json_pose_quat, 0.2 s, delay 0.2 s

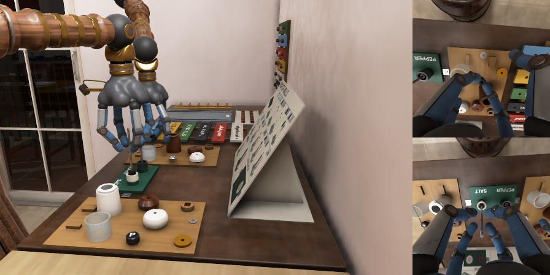R 564 -43 130, 1 0 -100, 74 68 1, 34, tips 0 -27 179, 26 0 178, 0 27 179, -27 0 178. L 546 217 83, 0 0 -100, -76 65 0, 163, tips 0 93 179, 15 1 181, 0 -90 179, -18 0 180. Base. Camera 862 -802 390, -11 95 -30, 99 11 -1
{"right": {"position": [0.564, -0.043, 0.130], "rotation": [0.004, 0.402, 0.915, 0.001], "gripper": 0.034, "thumb": [0.000, -0.027, 0.179], "index": [0.026, 0.000, 0.178], "middle": [0.000, 0.027, 0.179], "ring": [-0.027, 0.000, 0.178]}, "left": {"position": [0.546, 0.217, 0.083], "rotation": [0.002, -0.417, 0.909, -0.002], "gripper": 0.163, "thumb": [0.000, 0.093, 0.179], "index": [0.015, 0.001, 0.181], "middle": [0.000, -0.090, 0.179], "ring": [-0.018, 0.000, 0.180]}, "base": [0.000, 0.000, 0.000]}

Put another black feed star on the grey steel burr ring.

{"right": {"position": [0.563, -0.049, 0.194], "rotation": [0.004, 0.396, 0.918, 0.001], "gripper": 0.065, "thumb": [0.000, -0.042, 0.179], "index": [0.043, 0.000, 0.178], "middle": [0.000, 0.043, 0.179], "ring": [-0.043, 0.000, 0.178]}, "left": {"position": [0.549, 0.195, 0.181], "rotation": [0.000, -0.366, 0.931, 0.000], "index": [0.011, -0.001, 0.179], "ring": [-0.016, 0.000, 0.180]}}
